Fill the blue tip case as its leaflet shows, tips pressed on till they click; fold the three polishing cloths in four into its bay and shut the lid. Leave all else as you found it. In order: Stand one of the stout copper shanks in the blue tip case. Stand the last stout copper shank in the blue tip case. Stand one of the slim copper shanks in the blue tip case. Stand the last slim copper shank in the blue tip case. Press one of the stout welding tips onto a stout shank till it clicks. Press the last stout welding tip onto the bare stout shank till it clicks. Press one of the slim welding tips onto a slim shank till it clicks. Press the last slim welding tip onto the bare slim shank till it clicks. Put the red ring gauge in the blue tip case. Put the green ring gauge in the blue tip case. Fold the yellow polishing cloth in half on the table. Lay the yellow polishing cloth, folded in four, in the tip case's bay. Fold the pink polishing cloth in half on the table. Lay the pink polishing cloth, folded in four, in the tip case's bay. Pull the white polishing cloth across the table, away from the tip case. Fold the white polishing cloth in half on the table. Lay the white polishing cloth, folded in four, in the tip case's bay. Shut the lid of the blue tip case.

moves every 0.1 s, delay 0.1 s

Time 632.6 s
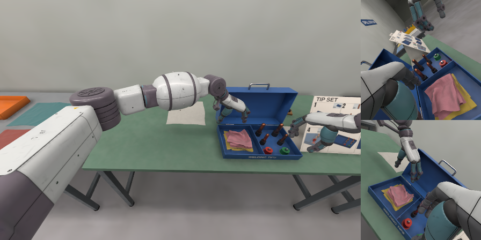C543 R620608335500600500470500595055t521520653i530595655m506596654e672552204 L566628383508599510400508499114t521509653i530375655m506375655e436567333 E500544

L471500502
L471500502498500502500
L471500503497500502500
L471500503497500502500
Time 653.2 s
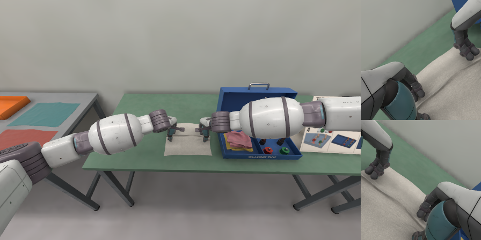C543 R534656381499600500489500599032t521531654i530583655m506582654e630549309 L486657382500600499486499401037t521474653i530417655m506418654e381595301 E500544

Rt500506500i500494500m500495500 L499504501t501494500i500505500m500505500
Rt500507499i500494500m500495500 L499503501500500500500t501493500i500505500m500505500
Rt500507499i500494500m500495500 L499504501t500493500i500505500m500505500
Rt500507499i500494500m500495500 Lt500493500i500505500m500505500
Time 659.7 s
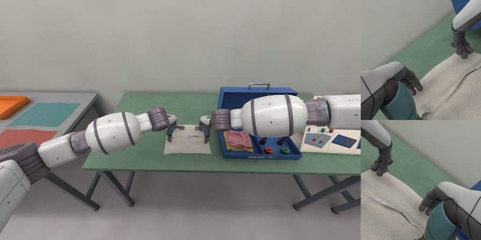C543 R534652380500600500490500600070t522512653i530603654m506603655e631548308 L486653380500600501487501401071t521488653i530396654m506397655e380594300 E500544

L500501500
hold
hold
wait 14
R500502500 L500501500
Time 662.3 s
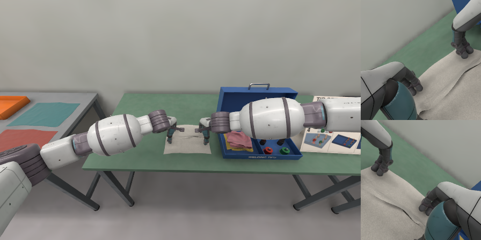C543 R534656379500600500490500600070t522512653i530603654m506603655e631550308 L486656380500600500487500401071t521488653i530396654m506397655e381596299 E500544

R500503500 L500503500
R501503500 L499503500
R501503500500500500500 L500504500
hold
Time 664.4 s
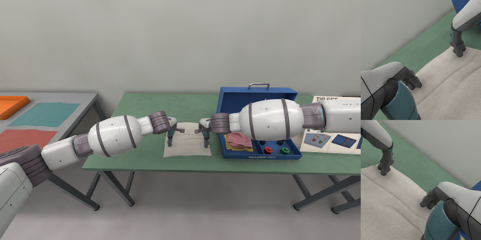C543 R534656380501600501490499600104t521498653i530618654m506626654e631551309 L487657381500600500487500401100t521502654i530385655m506377654e381597299 E500544

R501504501t501516501i499492501m500492501 Lt501485501i500507500m500507500
R501504501t500509500m500494500 Lt501492500m500505500
Ri500498500m500496500 L499504501t500497499m500504500
R501504501t500501499m500496500 Lt500500499m500503500
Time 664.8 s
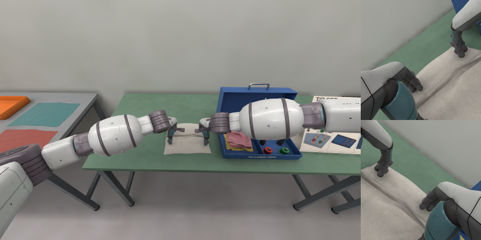C543 R534656380500600500490500600084t521510654i529611655m506618654e631550309 L487657381500600499487499401078t521489654i530395655m506387654e381596300 E500544

R501503501 Lm500503500
Rt500499500m500497500 L500503501i500501499m500503500
Ri500499499
Lm500502500
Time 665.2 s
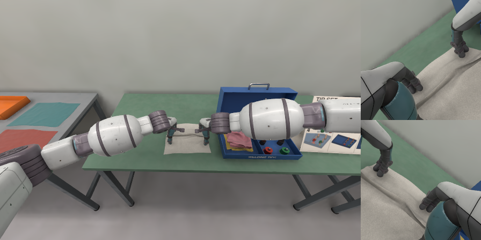C543 R534656380500600500490500600082t521510653i530610655m506615654e631551308 L487657381500600500487500401076t521489653i530396655m506390654e381596299 E500544

Lm500502500
Rm500498500
hold
hold
L499504500
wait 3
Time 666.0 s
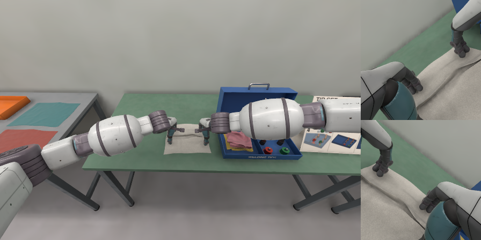C543 R534656380500600500490500600081t521510654i530609654m506613654e631550309 L486657381500600500487500401075t521489653i530396654m506392654e381596299 E500544

R500503500t500495501i500504501m500503501 L500503500t500505501i500495502m500496501
Rt500485500i500509501m500511501 Lt500514501i500488502m500486501
Rt500478498i500518499m500516500 Lt500523498i500481500m500479500
Rt500482498i500513500m500514500 Lt500520497i500480497m500480499
Rm500511499 Lt500515496m500485499
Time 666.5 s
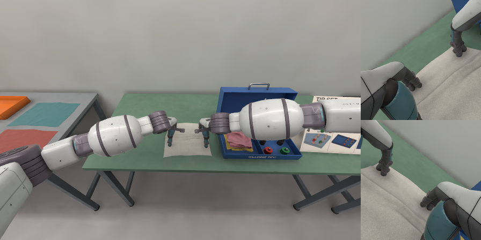C543 R534656380501600501490499600112t521492653i530624655m506625654e631551309 L487657380500600500487500401108t521507653i530379656m506376655e381597299 E500544

Ri500503499m500507500 Lt500505498m500491499
Rm499505500 Lt501500500i500499500
R501502500 Lt500498501m500499500
Ri500505498m499500500 Lm500501501
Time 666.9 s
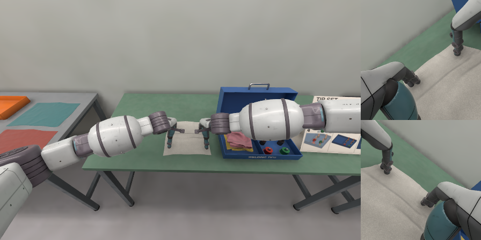C543 R534656380500600501490499600119t521486652i530625655m506634654e631551308 L487658380500600500487500401119t522515651i530370653m506364653e381597299 E500544

Ri500506498m500499500 Lm500502501
Ri500507498m500498500 L500502501m500503501
Ri500507498m500497501 Lm500504501
Ri500503499m500496501 L500502500m500504501
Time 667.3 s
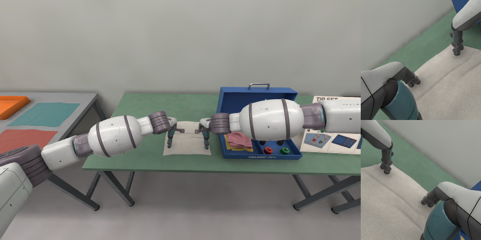C543 R534657380500600501490499600119t521486652i530630653m505634654e631551308 L487657381500600501487501401119t521514652i530370654m506366654e381597299 E500544

Ri500499500m500496501 Lm500505501
Rm500495501
Ri500499500 Lm500505500
Rm501496501
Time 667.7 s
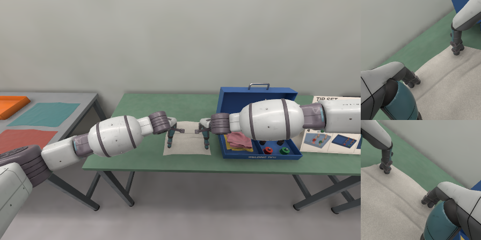C543 R534656380501600501490499600119t521486652i530630653m505632654e631551308 L487657381500600501487501401119t521514652i530370654m506368654e381597299 E500544

Rm501496500 Lm500504500
hold
Lm500502501
Rm500498501 Lt501500500
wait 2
Lm500501501
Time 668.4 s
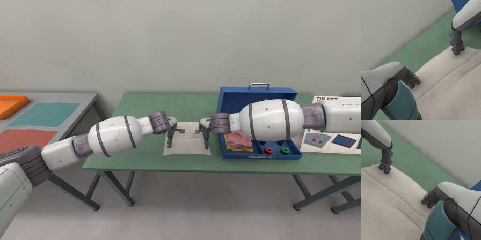C543 R534656380501600501490499600119t521486652i530630653m506630654e631551308 L487657381500600501487501401119t522514652i530370654m506371654e381597299 E500544

hold
hold
Rm499499501 L500502500
Lm500501500
Lm500501500
Lm501500500
Lt499500500m500499500
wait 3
Rm500499500
Rm501500500
Rm501500500
Rm500500501
Rm499500500
hold
hold
L500503500
L500502500
hold
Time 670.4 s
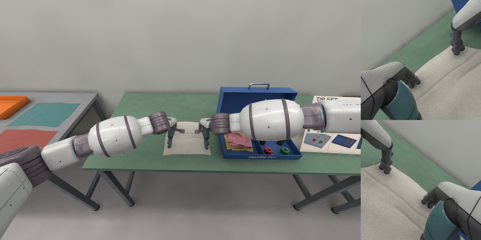C543 R534656380500600501490499600119t521486652i530630653m505630654e631551308 L487657380500600501487501401119t521514652i530370654m506369654e381597299 E500544

hold
Lm500501500
Rm500500501
hold
hold
Rm501500500 Lm500501501
L500502501
hold
Rm500499500
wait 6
Rm500499501
hold
L500502500
hold
hold
Lm500500499
Rm500499500
hold
hold
Lm500501501
hold
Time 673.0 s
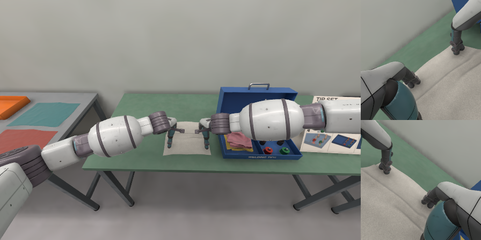C543 R534656380501600501490499600119t521486652i530630653m506631654e631551308 L487657381500600501487501401119t521514652i530370654m506370654e381597299 E500544

Lt501500500
hold
hold
hold
Lm500501501
Rm500498501
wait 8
Lm500501500
hold
R500501500 L500501500t499500500
R500498500m500499500 L500498500
R500494500 L500494500
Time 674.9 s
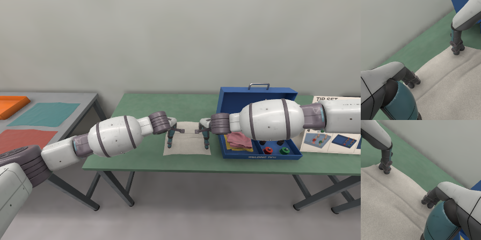C543 R534656380501600501490499600119t521486652i530630653m506630655e631551308 L487657380500600501487501401119t522514652i530370654m506370655e381597299 E500544

R500490500 L500490501
R500491500m500501500 L500490500m500499500
R499496500
hold
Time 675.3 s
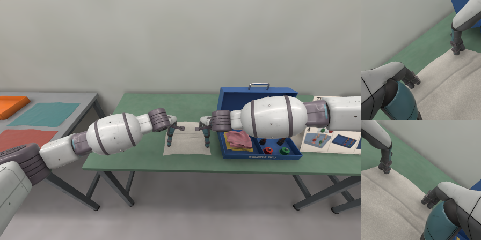C543 R534653380500600500490500600119t521486652i530630653m506630655e631549308 L487654380500600500487500401119t521514652i530370654m506370655e381596299 E500544

hold
hold
Rt500503501i500498501
Rt500509502i500492502m500497500 L500500500t500496501i500504501m500504500
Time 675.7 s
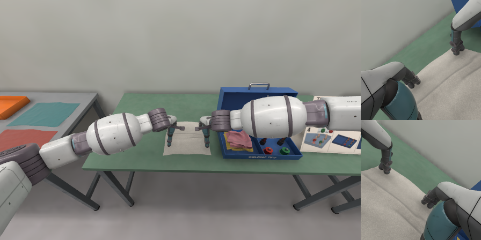C543 R534653380501600500490500600119t521486652i530630653m506630655e631549308 L487654380500600500487500401119t521514652i530370654m506370655e381595299 E500544

R500500500t500512501i500488501m500493499 Lt500493502i500507501m500507500
Rt500513501i500487501m500490500 L500500501t500490501i500509501m500510500
Rt500511500i500490500m500489500 Lt500489501i500510500m500511500
Rt500510500i500491500m500489500 Lt500489500i500510500m500511500
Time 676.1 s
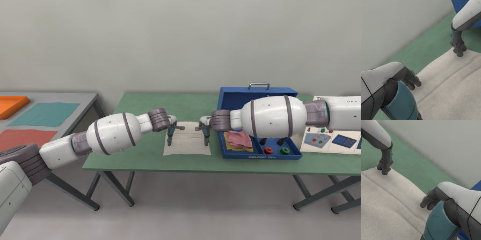C543 R534653380500600500490500600098t521500654i530616655m506622654e631549308 L486654381500600500487500401106t521505654i530380655m506378655e381595299 E500544

Rt500504500i500491500m500489500 Lt500490500i500510500m500511500
Rt500504500i500497500m500490500 Lt500491500i500509500m500510500
Rt500503500i500497500m500495500 Lt500497500i500504500m500505500
Rm500496500 Lt500498500i500503500m500504500
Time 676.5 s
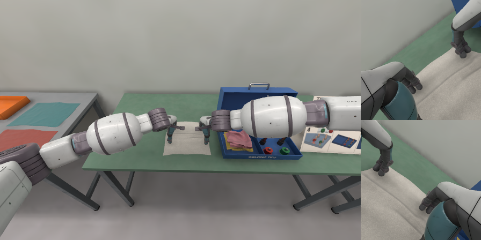C543 R534653380500600500490500600080t521507654i530607655m506608654e631549308 L487654381500600500487500401080t521493654i530392655m506392655e381595299 E500544

Rt500501500i500500499m500499500 Lt500498500
Rt500509500i500495500m500496500
Rt500499500i500501500m500499500 Lt500502500i500499500
Rt500506500i500495500m500497500 Lt500496500i500504500m500502500
Rt500497500i500502500m500501500 Lt500500499i500501500m500500499
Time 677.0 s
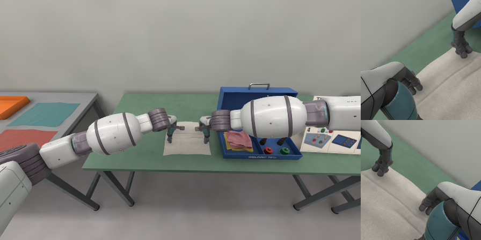C543 R534653380500600500490500600071t521513654i529604655m506605654e631549308 L487654381500600500487500401077t522491654i530394655m506394655e381595299 E500544

Lt500499500m500501500
Lt500500499m500499500
R500500501 Lt500499500
hold
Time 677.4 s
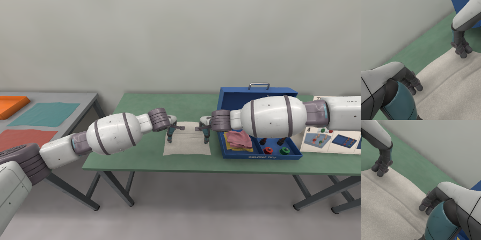C543 R534653380500600500490500600074t521511654i530605655m506605654e631549308 L487654381500600500487500401075t522490653i530395655m506395655e381595299 E500544

R500500502 L500500501
R500500502 L500500502500501500500
R500500503 L500499502
R500500503 L500499502
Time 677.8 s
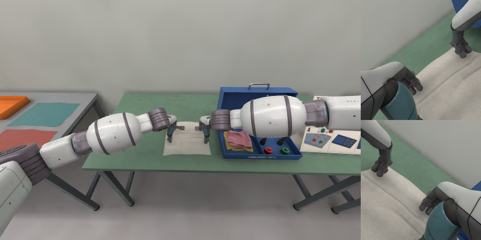C543 R534653380500600500490500600075t521511654i530606655m506605654e631549308 L487654381500600500486500401074t522489653i530395655m506395655e381595299 E500544

R500499503500499500500
R500499502 L500500502
R500500502 L500500502
R500500502
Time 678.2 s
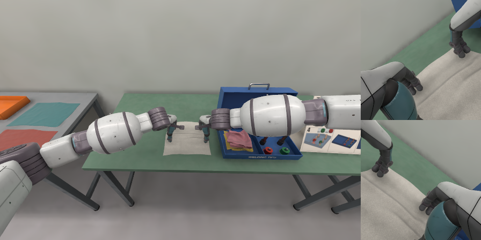C543 R534653381500600500489500599075t521511654i530606655m506605654e631548308 L487654382500600500486500401074t522489653i530395655m506395655e381595300 E500544

R500500502500500501500 L500500501
hold
R500500501
hold
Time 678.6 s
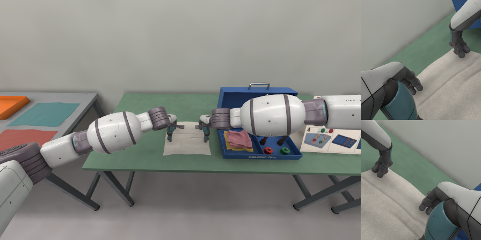C543 R534653382500600500489500599075t521511654i530606655m506605654e631548308 L487653382500600500486500401074t522489653i530395655m506395655e381595300 E500544

hold
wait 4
R499501500
R498503499 L498503501
R497505499 L497505501499500500500
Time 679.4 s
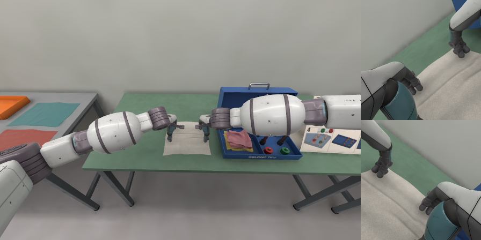C543 R533653382500600500489500599075t521511654i530606655m506605654e630549309 L487654382500600500486500401074t522489653i530395655m506395655e381595300 E500544

R498507500 L497507500
R499506500 L499506500
R500505500 L500506500
R500503500 L501503500
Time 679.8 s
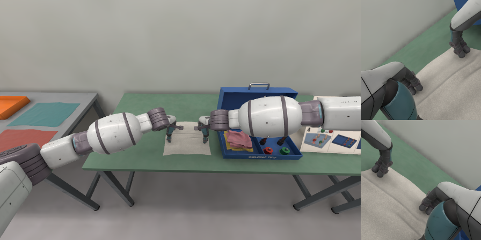C543 R533655382500600500489500599075t521511654i530606655m506605654e630550309 L486656382500600499486499401074t522489653i530395655m506395655e381596299 E500544

R500503500 L500503500
R500503500 L500503500
R500503500 L500504500
R500503500
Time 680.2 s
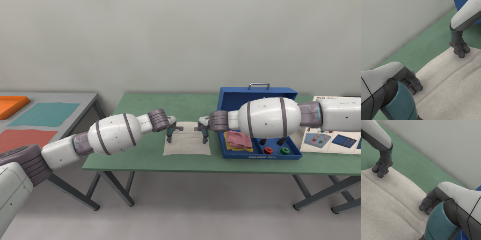C543 R532656382500600500489500599075t521511654i530606655m506605654e629551309 L486657383500600499486499401074t522489653i530395655m506395654e381597299 E500544

hold
R500504500
Li500499499
R500503500 Lt500501500
Lm500499500
Rt501499499 L500503500
Li500500501m500499501
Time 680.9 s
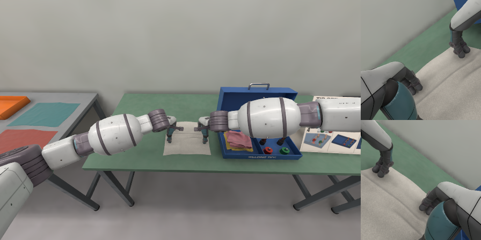C543 R532656382500600500489500599075t521510653i529606655m506605654e629551309 L486657383500600500486500401075t522490653i530394654m506395654e381597299 E500544

Ri501500500m500501501 Lm500499501
hold
Rt500500501
Rt500504501i500498500m500498501 Lt500498500i500501499m500501500
Rt500508501i500495500m500495500 Lt500494500i500504499m500505500
Rt500511500i499492500m500491500 Lt500491500i500508500m500509500
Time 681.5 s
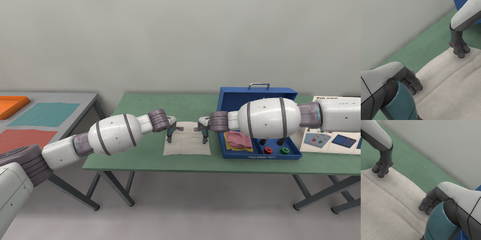C543 R532656383500600501489499599075t522510653i530605655m506605655e629551309 L486657383500600500486500401075t521490653i530394655m506395654e381597299 E500544

Rt500511500i500490500m500489500 Lt500488500i500510500m500511500
Ri500495500m500495500 Lt500490500i500505500m500505500
Rt500503500i500495500m500495500 Lt500496500i500505500m500504500
Rt500503500i500496500 L499503501t500497500i500504500m500503500
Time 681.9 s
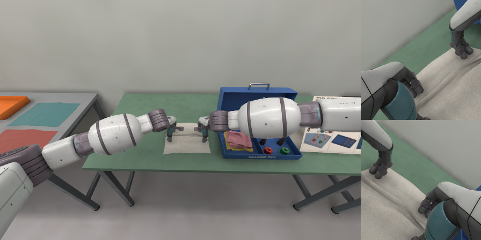C543 R532656382500600500489500599055t522520654i530596655m506595655e629551310 L486657383500600499486499401057t521481653i530404654m506405654e381597299 E500544

Rt500500499i500498500m500499500 Lt500497500
Rt500510498i500493499m500496499 Lt500501500i500499500m500499500
Rt501519497i500488498m500494499 Lt500490499i500505500m500502500
Rt501518497i500487498m500493498 Lt501481497i500511498m500505499
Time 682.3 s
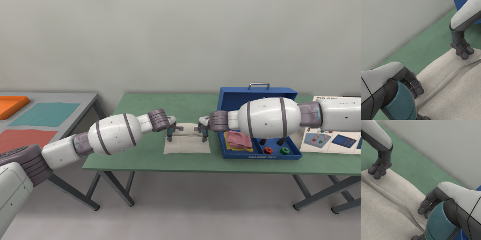C543 R532656382499600500489499599045t522526652i530591654m506591654e629551309 L486657383500600499486499401053t521480653i530406654m506407654e381597299 E500544

Rt501510499i500492499m500495499 Lt502476496i500515498m500508499
Rt500501500m500496500 Lt501484497m500507499
R500503500t499496502i500501501 Lt500496500i500505500m500505500
Rt499495502m500498501 L500502500t498515503i500490502m500495502
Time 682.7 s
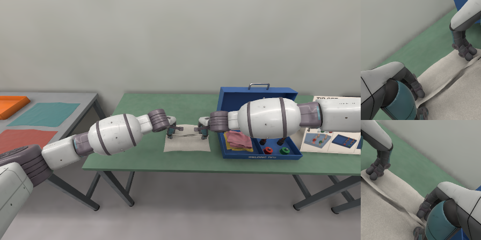C543 R532656382499600500489500599023t523539651i530581653m506585653e629551309 L486657382500600499486499401021t523459650i530420653m506415653e381597299 E500544

Lt499518503i500484502m500490502
R500501501500500500500i500500501m500498501 L500501500t499516502i500483502m500488502
R500501501m500498500 Lt500511501i500488501m500491501
Rt500499500i500499500m500498500 L500502501t500507501i500493501
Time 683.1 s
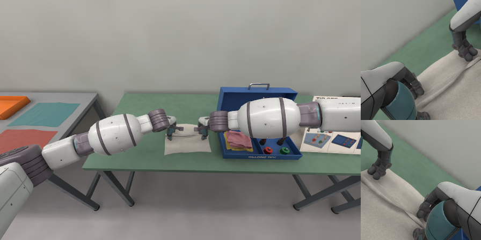C543 R532656383499600500489499599026t522536652i530581654m506582654e629551309 L486657383500600499486500401048t521475653i530406655m506407655e381597299 E500544

Rt500501500i500499500m500498500 Li500496500
Rt500501500 Li500499500m499499500
Rt500500501 Li500501500m499501500
Lt499500500i500505500
R500503500 Li500506500m500502501
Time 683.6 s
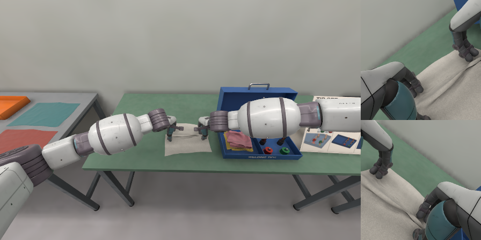C543 R532656383499600500489499599024t522536653i530580654m506580654e629551309 L486657383500600499486499401056t522479654i530402655m506404655e381597299 E500544

Rm500499500 L499503500t499499499i500506499m500502500
Rt500496500i500504500m500504500 L499504500500500500500t500498499m500503500
Rt500491500i500507500m500507500
R500501501t499486500i500510500m500511500 L500500501t500498500m500502500
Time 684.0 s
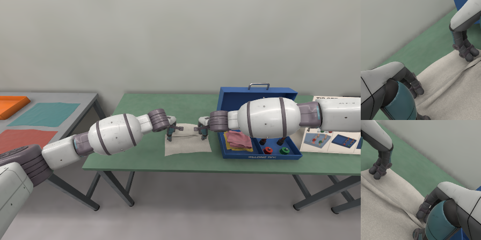C543 R532656383499600500489500599024t522536653i530581654m506580654e629551310 L486657383500600500486500401051t521479653i530408654m505406655e381597299 E500544

Rt499483500i500509500m500509500 Lt499498500i500499500
Rt499486500 Lt500498500
Rt500490500
hold
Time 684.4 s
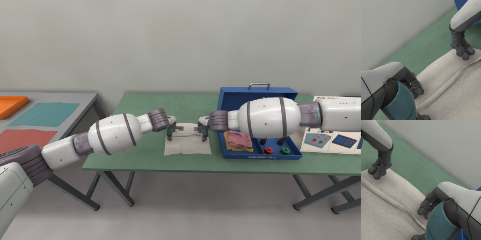C543 R532656382499600500489500599051t521520653i530591654m506591654e629551309 L486657383500600499486499401048t521477653i530408654m505408654e381597299 E500544

Rt501499501i499501501 Lt500501500i500499500
R500501500t500502501 L500501500t500497500i500503500m500504500
R500502500t500504500 Lt500496500m500505500
R500503500t500505500 Li500504500m500505500
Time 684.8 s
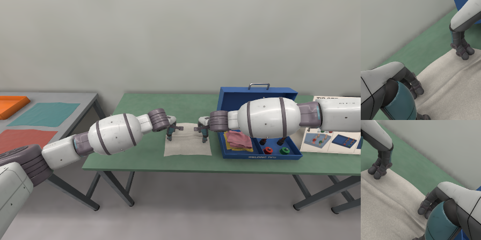C543 R532656383499600500489499599056t521516653i529592655m506592654e629551309 L486657383500600499486499401047t521476653i530408654m505409655e381597299 E500544

R500504500t501505500i501500500 Lt500497500i500503500m500505500
Rt501505500 L500503500t500497500i500503500m500505500
Rt501505500 L500504500t500497500i500503500m500505500
Rt501506500 L500505501t500497500i500503500m500505500
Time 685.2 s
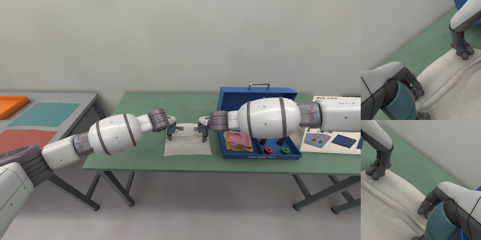C543 R532656383499600500489499599052t521520653i530593655m506592654e629551310 L486657383500600499486500401037t521472653i530413654m505416654e381597299 E500544

L500505501t500496500i500503500m500505500
Li500503500m500505500
Rt500504500i500499499 Lt500495500i500503500m500505500
L499504501i500503500m500505500
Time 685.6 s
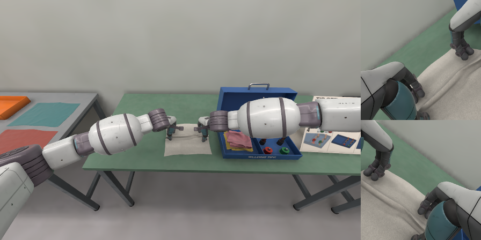C543 R532656383499600500489500599049t522523653i530593655m506592654e629551310 L486657383500600499486499401031t521471653i530417654m506422654e382597299 E500544

Lt501494500i500503500m500505500
Lt500494500i500503501m500505500
L500504502t500493500i500503501m500505500
R501503501 Lt500493500i500504500m500505500
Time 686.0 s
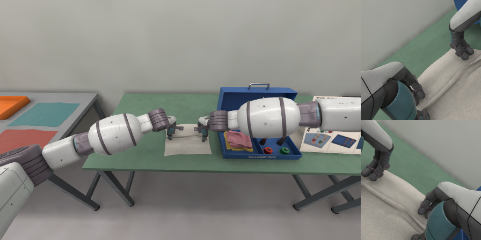C543 R532656383499600500489500599047t521524654i530592654m506592654e629551310 L486657383500600499486499401024t521469654i530420654m506428654e381597299 E500544

L500504501t500493500i500506500m500505500
Lt501493500i500506500m500505500
R500504501t500502499 Lt501492499i500505500m500505500
Rt500501499 Lt501491499i500506500m500505500
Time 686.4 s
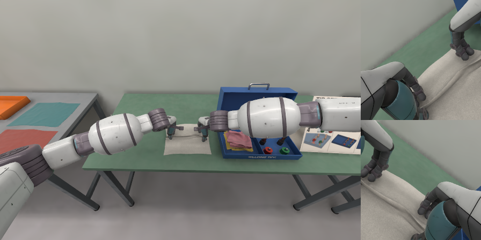C543 R532656382499600500489500599047t521525654i530592654m506592654e629551310 L486657383500600499486499401012t521463654i529426655m506434655e382597299 E500544

Lt500492499i500506500
Ri500501501 Lt500494500i500506500
Lt500495500i500506500
Rm500501501 Lt500495500i500506499
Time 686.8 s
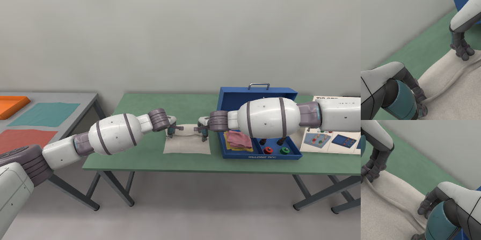C543 R532656382499600500489500599047t521524653i530592654m506592654e629551310 L486657383500600499486499401000t521455653i529433655m506439655e381597299 E500544

Lt500494500
Rt500500501 Lt500497499
R500504501 Lt501487496i500510497m501505498
Rt500499501i499501500 Lt502479492i499517494m501508496
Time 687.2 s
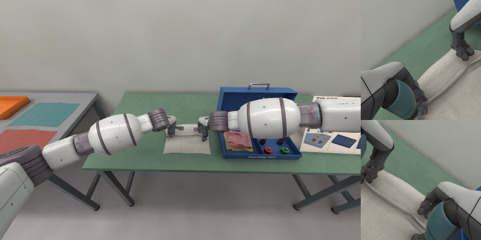C543 R532656383499600501489499599046t521525653i530592655m506592654e629552310 L486657383500600499486499401000t521453654i530435655m505438655e381597299 E500544

L499504501t503473489i499520492m501509495
hold
hold
Rt500498500i501500500 Lt503473490
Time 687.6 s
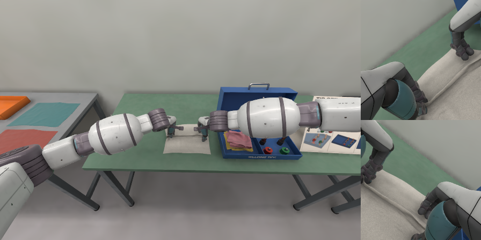C543 R532656383499600500489500599047t521524653i530592655m506592655e629551310 L486657383500600499486499401000t521453654i530438655m506440654e381597299 E500544

R501504501m500501500
hold
L500505500
hold
L499504500
Rt500498500
Ri499500500
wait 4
Rm499500500
hold
R500504500i501500500 L500505500
hold
hold
L499504501
Rm501500500
hold
